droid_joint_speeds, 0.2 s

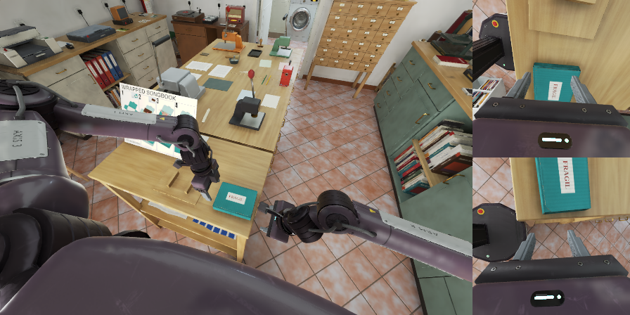R joints 62 41 -93 124 -53 -36 62, 344 -7 71, 23 38 -90, 97 0 25, 60. L joints 99 61 -122 120 -60 -3 59, 380 217 89, 1 -15 -99, 100 5 0, 75. Torso joints 825. Base. Head 20 52. Camera 122 26 670, 58 21 -78, 34 -94 0

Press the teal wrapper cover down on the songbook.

[0.30, -0.90, 0.10, -0.79, -1.11, 0.43, 0.75, 0.82, -0.29, -0.57, -0.20, -0.41, 0.02, -0.37, 0.15, 0.68, 0.009, 0.000, 0.000, 0.00, 0.00, 0.00]
